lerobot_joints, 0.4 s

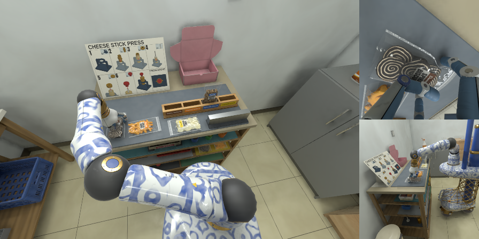R joints 88 -66 111 71 56 69 16, 395 501 819, 18 2 -98, 96 23 18, 70, tips 0 28 103, 47 31 147, -38 22 147. Torso joints 424. Base. Camera 12 154 1438, 58 2 -82, 4 -100 0
{"j1.pos": 87.8, "j2.pos": -66.1, "j3.pos": 111.5, "j4.pos": 71.3, "j5.pos": 55.9, "j6.pos": 69.5, "j7.pos": 16.2, "grip.pos": 49, "thumb_x.pos": 0.0, "thumb_y.pos": 28.3, "thumb_z.pos": 102.7, "index_x.pos": 47.1, "index_y.pos": 30.6, "index_z.pos": 146.6, "middle_x.pos": -38.4, "middle_y.pos": 21.7, "middle_z.pos": 146.6, "t1.pos": 424.0, "forward.pos": 0.0, "left.pos": 0.0, "turn_left.pos": 0.0}

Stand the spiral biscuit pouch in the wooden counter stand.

{"j1.pos": 87.9, "j2.pos": -66.2, "j3.pos": 111.5, "j4.pos": 71.0, "j5.pos": 55.9, "j6.pos": 69.6, "j7.pos": 16.3, "grip.pos": 40, "thumb_x.pos": 0.0, "thumb_y.pos": 27.9, "thumb_z.pos": 103.0, "index_x.pos": 34.0, "index_y.pos": 15.3, "index_z.pos": 146.2, "middle_x.pos": -37.4, "middle_y.pos": 22.1, "middle_z.pos": 146.3, "t1.pos": 423.9, "forward.pos": 0.0, "left.pos": 0.0, "turn_left.pos": 0.0}
